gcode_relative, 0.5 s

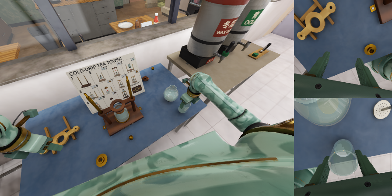R 357 -357 99, 1 0 -100, 22 -97 0, 56. L 318 320 204, 0 1 -100, -46 -89 -1, 60. Base. Camera 136 -23 637, 53 -18 -83, -33 -95 0

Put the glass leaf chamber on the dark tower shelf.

T1 G91 G1 X-2.8 Y40.0 Z70.5 A-0.1 B-0.2 C0.0 S46.1
